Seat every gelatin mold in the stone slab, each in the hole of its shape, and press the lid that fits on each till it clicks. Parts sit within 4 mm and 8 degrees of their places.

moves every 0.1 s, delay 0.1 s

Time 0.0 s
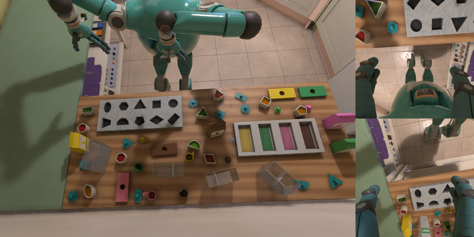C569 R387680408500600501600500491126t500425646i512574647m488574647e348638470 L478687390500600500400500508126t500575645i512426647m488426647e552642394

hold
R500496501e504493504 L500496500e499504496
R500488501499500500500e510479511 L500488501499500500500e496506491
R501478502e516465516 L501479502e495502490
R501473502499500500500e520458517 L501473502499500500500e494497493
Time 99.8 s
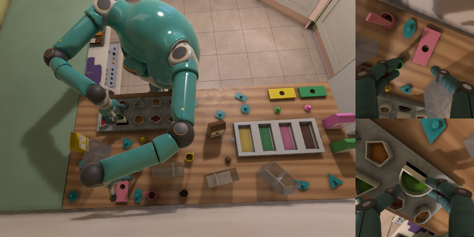C569 R408727343501600499423500436040t500471645i512527646m488529646e352674392 L423710265500600500406500466058t500538646i512463647m488464646e490660298

L510514486499482500500
L506509491500488500500
L502503497
hold
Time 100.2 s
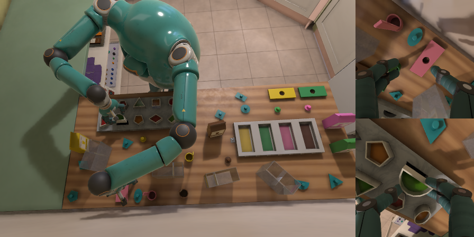C569 R408727343501600499423500436040t500471645i512527646m488529646e352674392 L426715260500600500416500446058t500538646i512463647m488464646e491662298

hold
hold
hold
L505507494500492500500
L510515488500484500500
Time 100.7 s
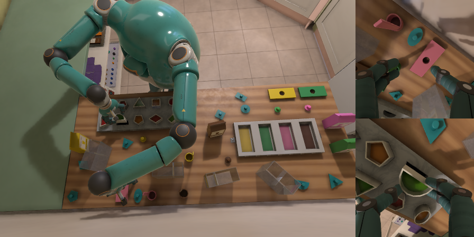C569 R408727343501600499423500436040t500471645i512527646m488529646e352674392 L426715260500600500416500445058t500538646i512463647m488464646e491662298

L513520485500481500500
L511519486499482500500
L510519488499484500500
L507518490500487500500
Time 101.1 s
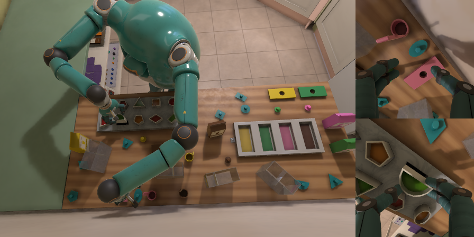C569 R408727343501600499423500436040t500471645i512527646m488529646e352674392 L431723255500600500434500425058t500538646i512463647m488464646e493665297

L506517494500491500500
L503515497500495500500
L502509498
hold
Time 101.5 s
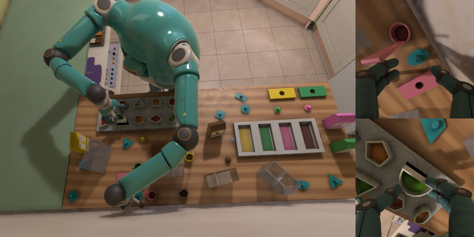C569 R408727343501600499423500436040t500471645i512527646m488529646e352674392 L434730252500600501443501418058t500538646i512463647m488464646e494669297

hold
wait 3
R500500501 L499499501
hold
hold
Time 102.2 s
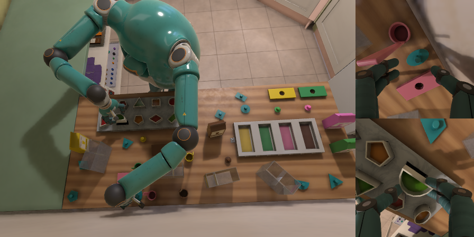C569 R408727343501600499423500436040t500471645i512527646m488529646e352674392 L433730252500600501443500418058t500538646i512463647m488464646e493669297

hold
R500503499499500499500t500512497i500490497m500490498 L499504499t500495500i500505500m500505501
R500506498t500510498i500492498m500491498 L498507498499501500500
R500509498499499499500t500509498i500493498m500492498 L497510497t500495499i500505499m500505500
R501510499t500508499i500494499m500493499 L498510497t500494500i500506500m500505500
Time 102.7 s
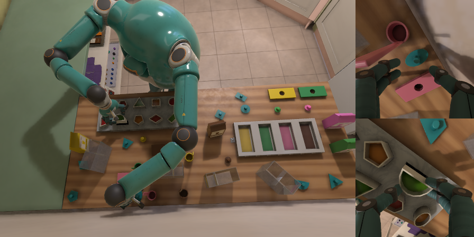C569 R408728342502600498423500436041t500470646i512527646m488529646e351675393 L433732252500600500442500418051t500535646i512467647m488467647e493670297

R500510500m500494499 L499512498t500495500i500505500m500506500
R500508500t500508499i500495499 L499511499500501500500t500495500i500505500
R500508500t500507498m500495499 L500510499t500495500i500505500m500505500
R500510500 L500509500t500495500i500505500m500506500
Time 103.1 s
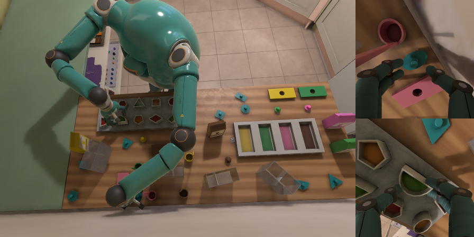C569 R408733342502600498424500436041t500470646i512528646m488529646e351678393 L432737251500600500442500419038t500528646i512473647m488473647e491672297

R500510500i500495499 L500507500t500495500i500505500m500506500
R500509500 L500505500t500495500i500505500m500506500
R500506500 L500504500t500495500i500505500m500506500
Ri500496499 L500503500t500495500i500505500m500506500
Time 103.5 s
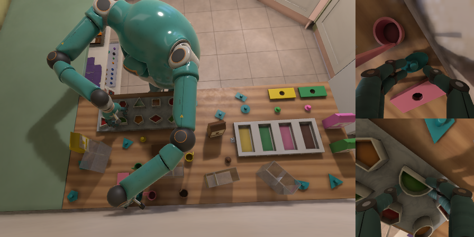C569 R408737342502600498424500436041t500470646i512528646m488529646e351680393 L432740251500600500442500419027t500523646i512478647m488479647e491673297

Lt500495500i500505500m500506500
Rt500506499 L500501500t500495500i500505500m500506500
Ri500495499 Lt500495500i500505500m500506500
Lt500495500i500505500m500506500
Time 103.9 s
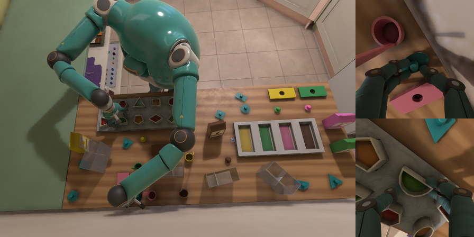C569 R408737342502600498424500436041t500470646i512528646m488530646e351680393 L432740251500600500442500419015t500517646i512484647m488486647e491674297

Lt500495500i500505500m500506500
Lt500495500i500505500m500506500
Lt500499499i500502499m500502499
Lt500496498i500504498m500502498
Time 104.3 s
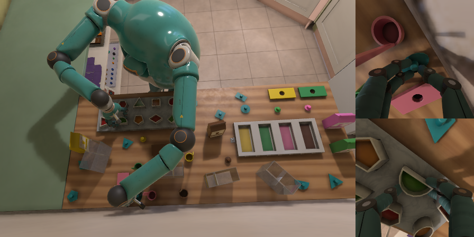C569 R408737342502600498424500436042t500470646i512528646m488530646e351680393 L432740251500600500442500419006t500513646i512487648m488493647e491674297

Lt500495497i500505497m500502498
Lt500494498i500506498m500503499
hold
hold
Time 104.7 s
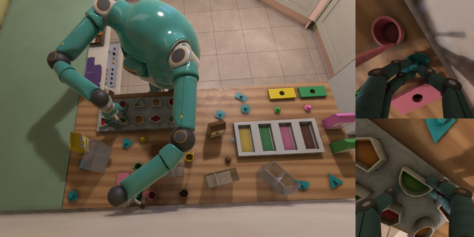C569 R408737342502600498424500436042t500470646i512528646m488530646e351680393 L432740251500600500442500419004t500512645i512486647m488495645e491674297

R500500500t500503500i500498500m500497500 Lt500498499i500505498m500499500
R500499500t500501500i500499500m500499500
Rt500499500i500502500m500502500
R500499500t500497500i500503500m500503500 L500499500
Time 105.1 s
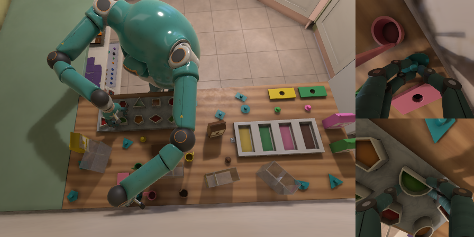C569 R408737342502600498424500436043t500469646i512528647m488530647e351680393 L432740251500600500442500419005t500512645i512487647m488495645e491674297

Rt500496500i500504500m500504500 L500494500
R500498500t500493500i500508500m500507500 L500487501
R500493500 L498478502
R499487500m500503500 L496471505
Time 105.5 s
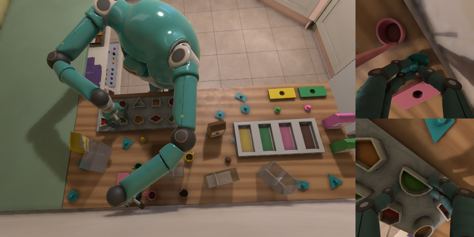C569 R408736342502600498424500436053t500464646i512534647m488535647e351680393 L432737251500600500442500419005t500513645i512487647m488495645e491673297

R497479500500502500500m500501500 L489464513500499500500
R493474500500506500500 L483461522500498500500
R486473499500511500500 L479463532500498500500
R479475498500515500500 L478468539500498499500
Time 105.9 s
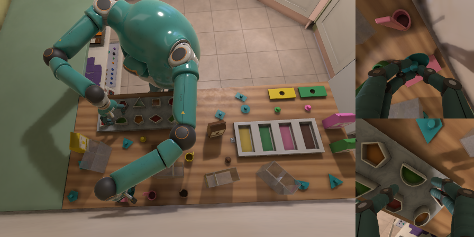C569 R406726342502600498420500440058t500462646i512537647m488537647e350675393 L427721258500600499443499418005t500513645i512487647m488495645e491666297

R475478497500518500500 L479474545500498499500
R473480497501519500500 L480480549500498500500e498486502
R470483496501519500500 L482486551501498501500
R467486496500519500500 L483490553501498500500
